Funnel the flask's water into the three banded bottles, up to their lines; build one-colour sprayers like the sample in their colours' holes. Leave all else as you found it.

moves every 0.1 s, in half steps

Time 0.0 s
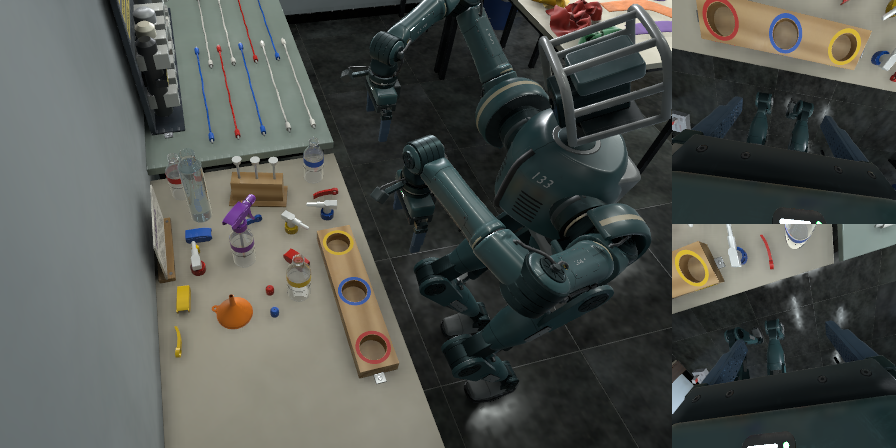C551 R541715503500600500478500597110e590655559 L553716419501600500478500598110e592672357

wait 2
R499498503
R499496510500502500500
R498494516499506503500
R499494520499508503500e518500512
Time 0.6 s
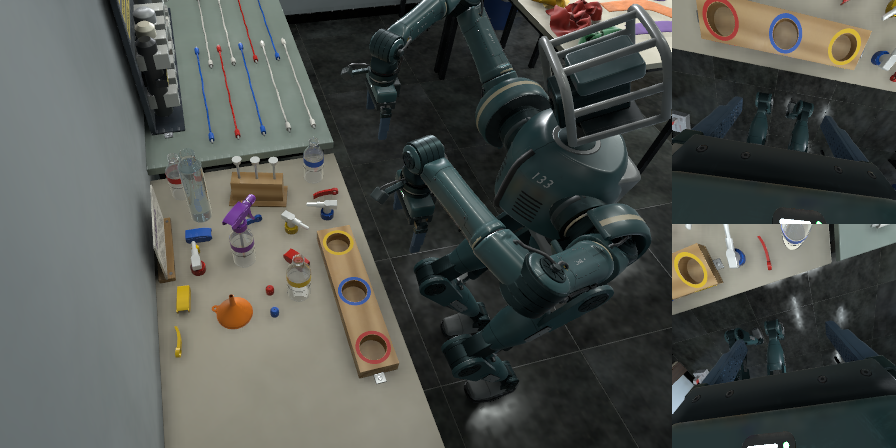C551 R541714505500600500480500598110e591655561 L552716419500600500478500598110e592672357

R501492526498508504500e522500514
R499488532498510504500e526502517
R500488536498512504500e528506520
R499488539498514504500e529508522
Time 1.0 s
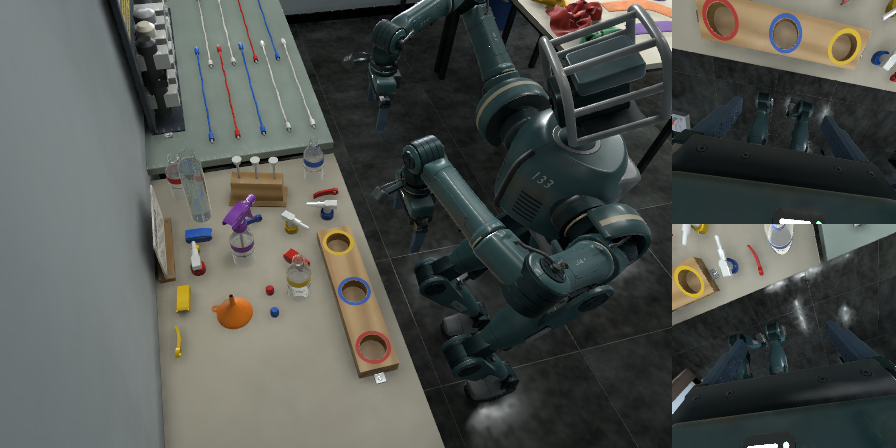C551 R540712510497600498486501599110e596656564 L553716419500600500478500598110e592672357

R502488542495514503500e531512525
R504490545493516504500e536516529
R506492549493516504500e539518529
R508492548493516504500e538522528
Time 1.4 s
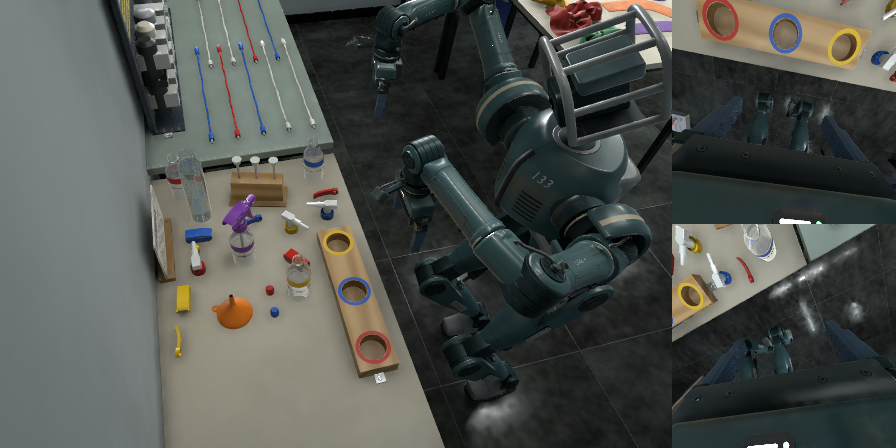C551 R541710519494600494497505600110e604659570 L552716419500600500478500598110e592672357

R509494547492516503500e536528529
R511498545489516502500e536532529
R512504543487516502500e534536530
R511508538487514502500e532542529
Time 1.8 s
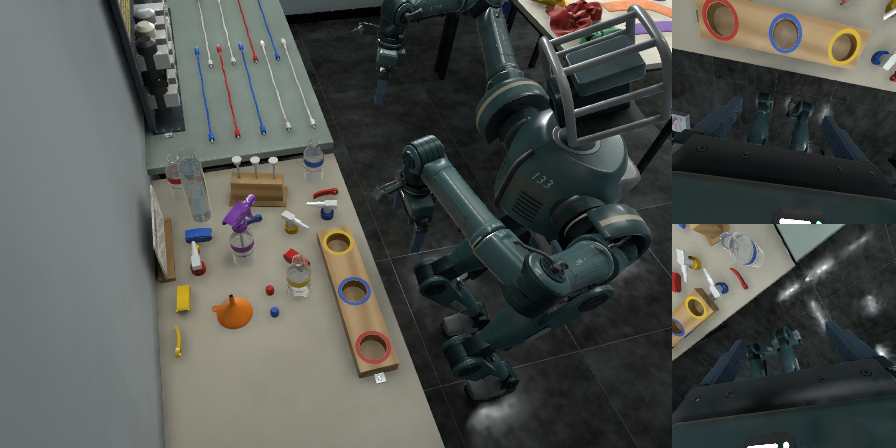C551 R543709530490599487510514598110e612666577 L553716419500600500478500598110e592672357

R511510531487512502500
R511514527486512500500
R508518519486510500500
R508520512484506498500e508552519
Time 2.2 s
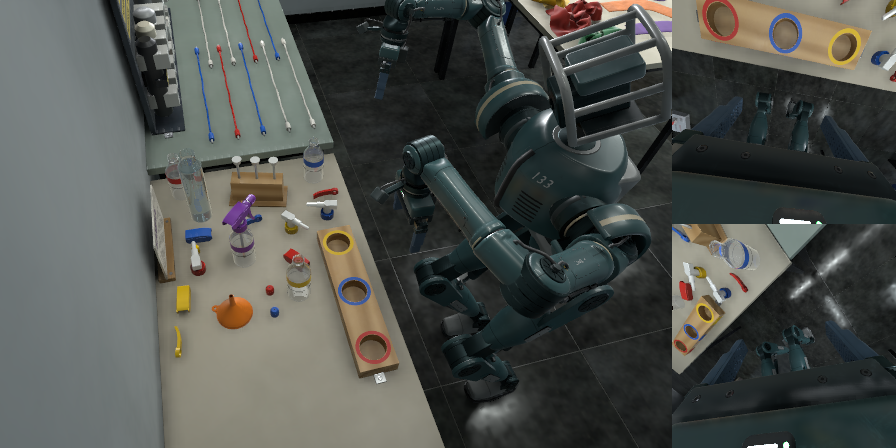C551 R545712535488597478517524595110e616677583 L553716419501600500478500598110e592672357

R504520502484502498500e499556517
R501520494484500498500e494554513
R500520486487498499500e484552508
R498520479489494498500e478554507
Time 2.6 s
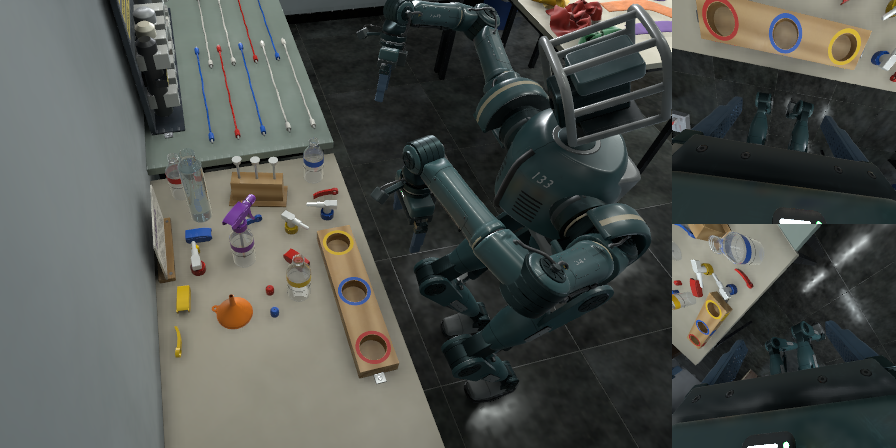C551 R546716535489593466519536592110e615689586 L553716419501600500478500598110e592672357

R496518472489492498500e471548503
R492514467490490499500e464544500
R492508462494488499500e461538495
R491504458497488499500
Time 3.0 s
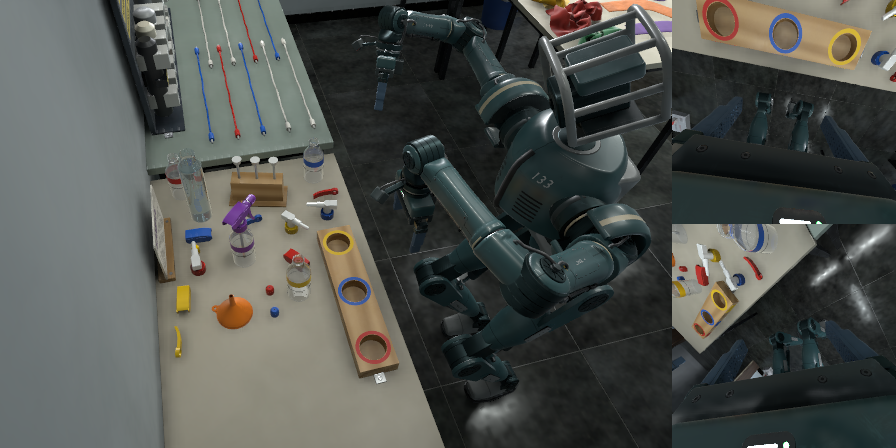C551 R544719528492591459512542590110e608699586 L552716419500600500478500598110e592672357

R492502455498486501500
R493498454499484503500e455514487 Le502500499
R492494455504484502500e456502484
R492490452507484503500e452492482 Le500496500
